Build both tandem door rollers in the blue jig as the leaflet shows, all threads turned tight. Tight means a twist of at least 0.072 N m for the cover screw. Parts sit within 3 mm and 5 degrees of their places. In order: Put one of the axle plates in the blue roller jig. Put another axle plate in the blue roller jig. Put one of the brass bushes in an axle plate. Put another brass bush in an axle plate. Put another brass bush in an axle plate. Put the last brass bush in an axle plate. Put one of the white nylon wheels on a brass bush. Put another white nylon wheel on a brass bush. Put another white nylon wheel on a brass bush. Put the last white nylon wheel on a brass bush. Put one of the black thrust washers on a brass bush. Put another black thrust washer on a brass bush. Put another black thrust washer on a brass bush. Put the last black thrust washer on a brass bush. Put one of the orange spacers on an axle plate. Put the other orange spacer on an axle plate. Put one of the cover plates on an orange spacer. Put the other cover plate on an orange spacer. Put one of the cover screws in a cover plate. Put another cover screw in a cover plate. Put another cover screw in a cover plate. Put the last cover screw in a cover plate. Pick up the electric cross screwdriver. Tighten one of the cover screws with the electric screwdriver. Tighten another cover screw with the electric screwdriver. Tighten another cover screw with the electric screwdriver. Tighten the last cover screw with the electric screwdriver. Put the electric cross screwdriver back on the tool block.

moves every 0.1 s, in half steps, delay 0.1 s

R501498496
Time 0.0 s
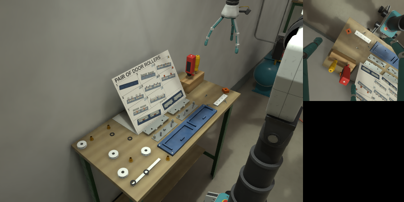C537 R595622535500600500438500421175t500404700i583548700m417548700e682541523

R501488496t500506500i495497500m505497500
R501474496t500512500i490494500m510494500
R499470496t500512500i490494500m510494500
R499476496t500511500i491495500m509495500
Rt500511500i490495500m510495500
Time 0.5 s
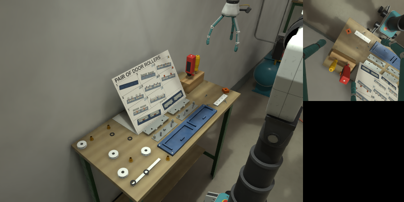C537 R595619535500600500438500421156t500416700i573542700m427542700e682540522

Rt500511500i491495500m509495500
R500496498t500511500i491495500m509495500
Rt500511500i491494500m509494500
Rt500511500i491494500m509494500
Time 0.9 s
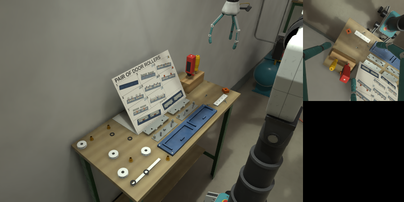C537 R595618535500600500438500421129t500430700i562536700m438536700e682539522

Rt500511500i490494500m510494500
Rt500511500i490495500m510495500
R499494494t500511500i490495500m510495500
Rt500512500i490494500m510494500
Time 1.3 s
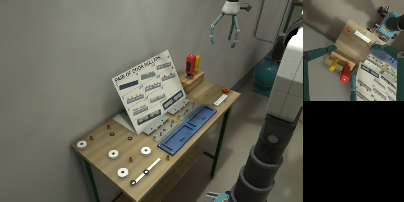C537 R595618535500600500438500421100t500445700i549528700m451528700e682540522

Rt500512500i490494500m510494500
Rt500512500i490494500m510494500
Rt500512500i489494500m511494500
Rt500512500i489494500m511494500
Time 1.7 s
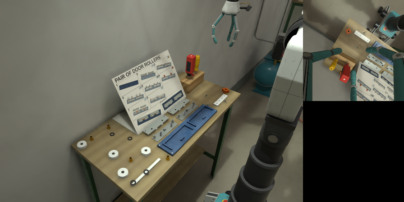C537 R595617535500600500438500421070t500461700i537521700m463521700e682539522

Rt500513500i489494500m511494500
Rt500513500i489494500m511494500
Rt500506500i489493500m511493500
Rt500506500i495497500m505497500
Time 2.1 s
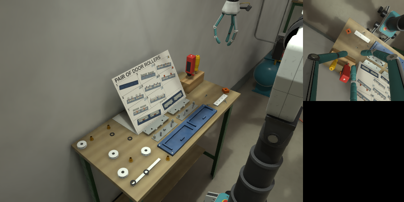C537 R595617535500600500438500421038t500478700i523513700m477513700e682539522

Ri495497500m505497500
Rt500509497i490494496m510494496 B497506502
Rt500501500i498499500m502499500 B490519507
B483532511
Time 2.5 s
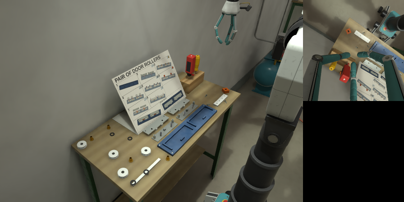C537 R595618535500600499438500421018t500485699i513508699m487508699e682539521

Ri504502502 B479538513
Rt500499500 B481535512
B487524508
hold
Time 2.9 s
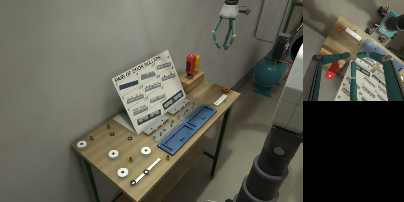C537 R587617516500600500441500419020t500484700i514508700m486508700e674537508

hold
hold
hold
hold
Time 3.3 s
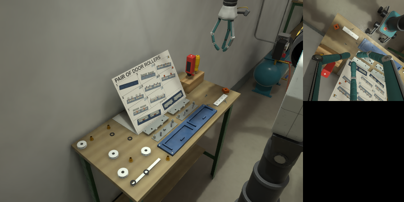C537 R586617515500600500442500419020t500484699i514508700m485508700e675541506

hold
hold
hold
hold
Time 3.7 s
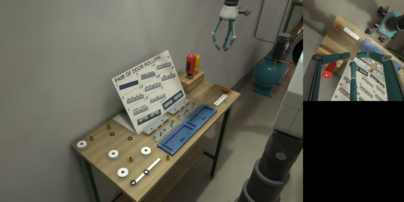C537 R587618516500600499442500419020t500484699i514508700m486508700e674539506

hold
hold
R502498498 B500500500
R501498494500498500500
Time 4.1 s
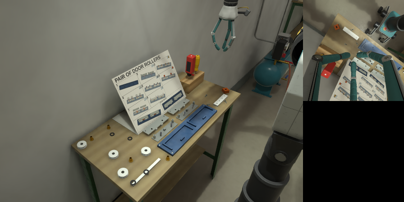C537 R586617515500600500442500419020t500484699i514508700m486508700e674539505

R497498490498496502500
R496500487497492504500e508508499
R494502483495488505500e510508497
R495504479493484507500e513508496
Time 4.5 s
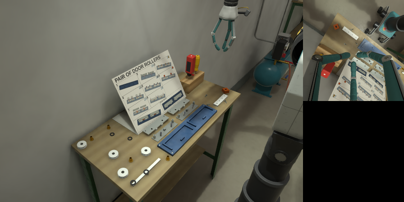C537 R586618514499600499443499418020t500484699i514508700m486508700e674540505

R494504475489480508500e517514496
R490504468486476512500e519516497
R487504466486472516500e521518495
R486506460485468518500e523518495
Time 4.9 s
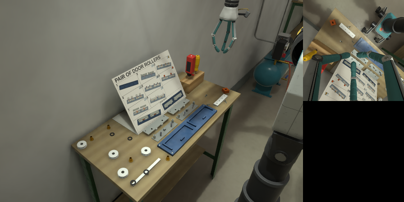C537 R585618511495600494452492413020t500484699i514508700m485508700e676540505

R482504457485466522500e525520494
R478504454482464526500e527522494
R475502452482460530500e531524492
R471498449483458536500e529528492
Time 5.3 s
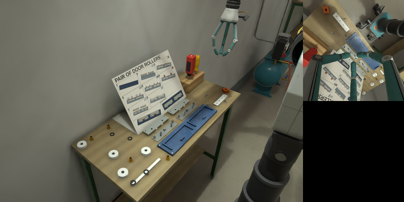C537 R581619504487598484469480407020t500484699i514508700m485508700e679541504

R467494447484458540500e532530490
R463490446485458544500e532532490
R461488448487458549500e532534490
R457484451488458553500e532532490
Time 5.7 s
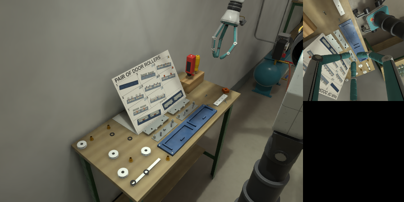C537 R576619496473592471496468405020t500484699i514508700m485508700e683543502

R452480455492460557500e532534490
R447476460495464562500e530534490
R446472466499466564500e530534490
R445470472502470567500e525538492
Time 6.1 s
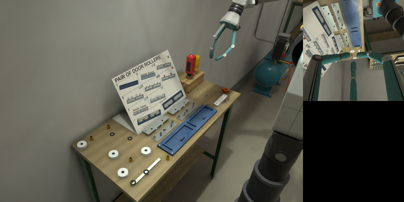C537 R568616488456579458526467409020t500484699i514508700m485509700e687548501

R444468480508476568500e526534490
R443468488512482568500
R444470498517486567500
R444474508521492566500
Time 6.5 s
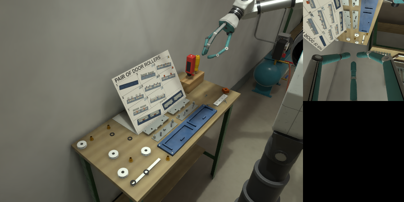C537 R558610484437561452548483414020t500484699i514508700m485509700e690554500

R447482517525496562500
R450490525530502559500
R454500528533506553500e513538496
R456508536536512548500e513540496
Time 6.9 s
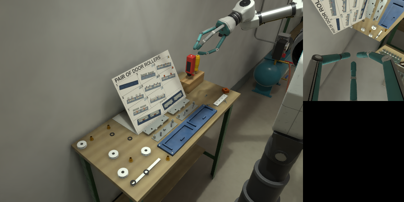C537 R549606487421543456553510416020t500484699i514508700m485509700e692560500

R457504556531526539500e513536494
R465486590513546524500
R479466620484566510500
R500454637456582498500
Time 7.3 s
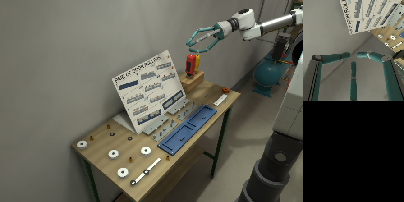C537 R541605497409529471539534414020t500484699i514508700m485509700e694565499

R524458639437588491500
R546472628423588487500e546484458
R565494608417584484500e545484456
R577518584416580480500e543488458
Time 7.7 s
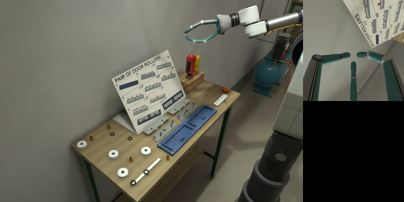C537 R542599520404529504498508400020t500484699i514508700m485509700e699564495

R584544559421574472500e533494464
R581562538432564466500e524502477
R574574521445552458500e507512495
R563576509459538452500e492518511
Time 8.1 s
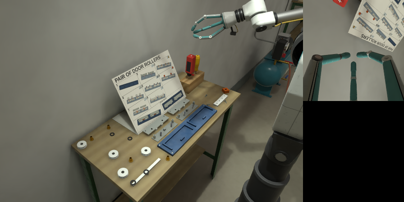C537 R555605534415546525458470414020t500484699i514508700m485509700e704563489

R557574498469526449500e479518521
R552566487475516448500e474516527
R554556477477510446500e474514529
R555546470479504448500e472516528
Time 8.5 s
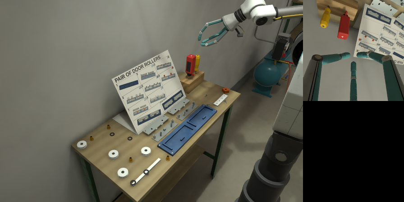C537 R566619536434570527437467430020t500484699i514508700m485509700e702566492

R556536462481500449500
R557528458481496451500
R557520456483494453500
R557512454484492455500
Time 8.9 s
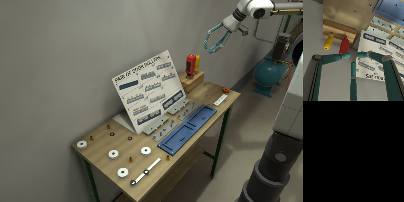C537 R576627530456588519428478434020t500484699i514508700m485509700e697568496

R555506455486490458500
R553498457487488462500
R550494459487488464500e479506519
R546492462488488468500e484506514
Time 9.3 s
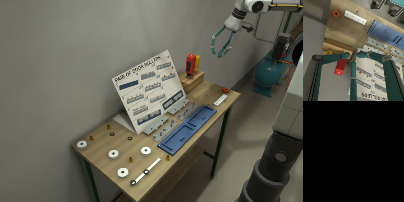C537 R586629523476596510428489432020t500484699i514508700m485509700e693568500

R543490466490490470500e484506514
R539488471492490475500e486504510
R532488476493490479500
R525488479494492483500
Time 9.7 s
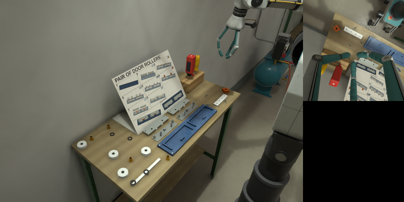C537 R594628518491600503431496428020t500484699i514508700m485509700e690569502

R520490485496494487500
R516492488497496490500
R509494491
hold
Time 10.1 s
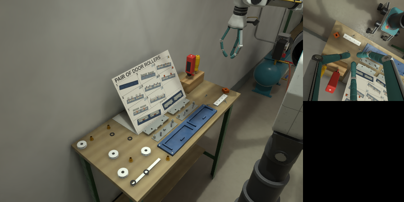C537 R598627515499600500433499425020t500484699i514508700m485509700e689569503

hold
hold
R487512492
R472530486
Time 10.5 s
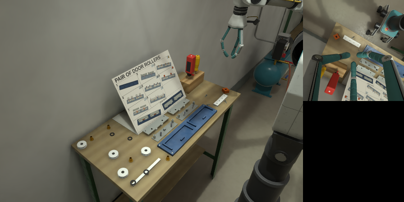C537 R599627515500600500434500425020t500484699i514508700m485509700e688569503

R449554476
R432574470
R418588464
R413596461
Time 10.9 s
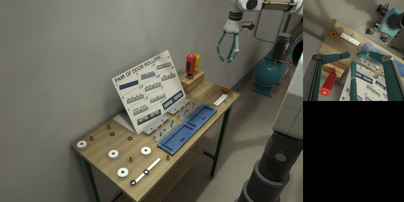C537 R592634513501600500434500425020t500484699i514508700m485509700e683570507

R411598459e420522539
R411600459e416526534
R409600459
R409600459
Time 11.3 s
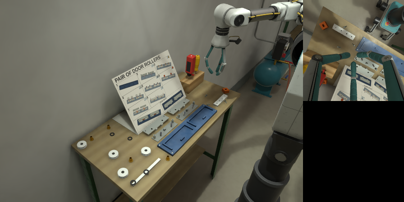C537 R579649507501600500434500425020t500484699i514508700m485509700e669573513

R409602459
R409600459
R409600459
R411600461
